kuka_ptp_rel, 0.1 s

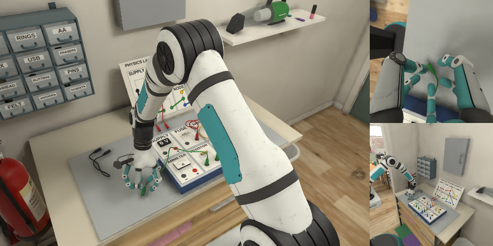R joints -1 48 99 15 47 29, 547 62 44, -22 19 -96, 73 -61 -29, 36, tips 0 -26 133, 33 -11 147, 15 21 133, -15 21 133, -33 -11 146. Torso joints 729. Base. Camera -35 255 811, 66 -41 -63, -52 -85 1

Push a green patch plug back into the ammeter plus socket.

PTP_REL {A1 0.09, A2 0.05, A3 0.12, A4 0.23, A5 -0.22, A6 0.42}
